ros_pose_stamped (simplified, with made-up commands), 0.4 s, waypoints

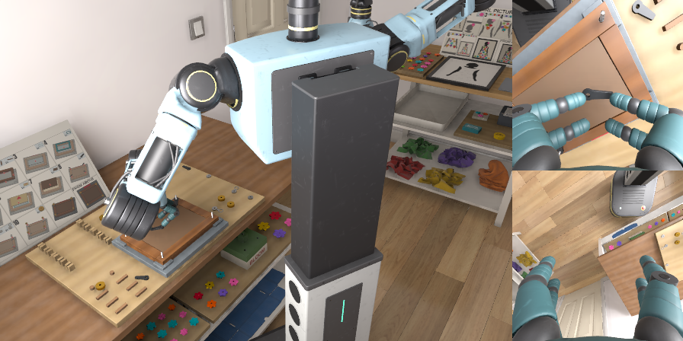R 341 -369 424, 0 0 -100, 0 100 0, 112, tips 19 -66 131, 19 66 131, -19 66 131, -19 -66 131. L 284 340 81, 0 1 -100, 10 99 1, 26, tips 19 21 109, 19 -21 109, -19 -17 107, -19 17 107. Base. Camera -734 470 904, 76 -34 -55, -43 -90 -4
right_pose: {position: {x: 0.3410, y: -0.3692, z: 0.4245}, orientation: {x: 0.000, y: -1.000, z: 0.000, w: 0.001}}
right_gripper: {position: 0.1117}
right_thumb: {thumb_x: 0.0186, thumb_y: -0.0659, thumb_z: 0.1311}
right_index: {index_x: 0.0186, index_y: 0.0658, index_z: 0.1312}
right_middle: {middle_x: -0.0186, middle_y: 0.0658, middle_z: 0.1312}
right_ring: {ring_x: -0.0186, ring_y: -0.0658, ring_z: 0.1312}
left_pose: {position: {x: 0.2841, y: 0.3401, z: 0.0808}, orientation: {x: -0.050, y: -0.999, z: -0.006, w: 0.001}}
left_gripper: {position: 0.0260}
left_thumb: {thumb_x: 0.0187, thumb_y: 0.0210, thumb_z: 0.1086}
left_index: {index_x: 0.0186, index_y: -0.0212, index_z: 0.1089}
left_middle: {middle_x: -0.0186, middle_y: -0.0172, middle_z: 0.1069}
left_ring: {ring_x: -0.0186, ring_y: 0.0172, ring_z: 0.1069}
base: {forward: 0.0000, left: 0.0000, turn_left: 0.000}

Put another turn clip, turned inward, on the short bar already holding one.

right_pose: {position: {x: 0.3413, y: -0.3688, z: 0.4247}, orientation: {x: 0.000, y: -1.000, z: -0.001, w: 0.000}}
right_thumb: {thumb_x: 0.0186, thumb_y: -0.0658, thumb_z: 0.1312}
right_index: {index_x: 0.0186, index_y: 0.0657, index_z: 0.1312}
right_middle: {middle_x: -0.0186, middle_y: 0.0657, middle_z: 0.1312}
right_ring: {ring_x: -0.0186, ring_y: -0.0657, ring_z: 0.1312}
left_pose: {position: {x: 0.3003, y: 0.2115, z: 0.0796}, orientation: {x: -0.130, y: -0.992, z: -0.003, w: 0.002}}
left_gripper: {position: 0.0112}
left_thumb: {thumb_x: 0.0187, thumb_y: 0.0187, thumb_z: 0.1076}
left_index: {index_x: 0.0186, index_y: -0.0162, index_z: 0.1059}
left_middle: {middle_x: -0.0186, middle_y: -0.0171, middle_z: 0.1068}
left_ring: {ring_x: -0.0186, ring_y: 0.0171, ring_z: 0.1068}
base: {forward: -0.0001, left: 0.0001, turn_left: 0.000}
